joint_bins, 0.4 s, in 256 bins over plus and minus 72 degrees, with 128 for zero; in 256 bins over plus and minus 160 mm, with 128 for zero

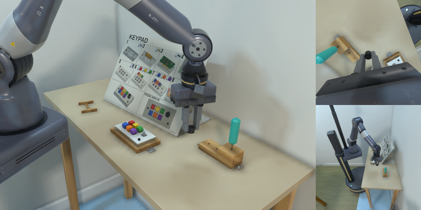R joints 65 45 82 0 53 69, 269 -443 919, 0 0 -100, -70 71 0, 21. Torso joints 533. Camera -389 -670 1308, 81 40 -43, 45 -89 1

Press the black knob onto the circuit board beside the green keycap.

115 114 157 128 113 132 27 128
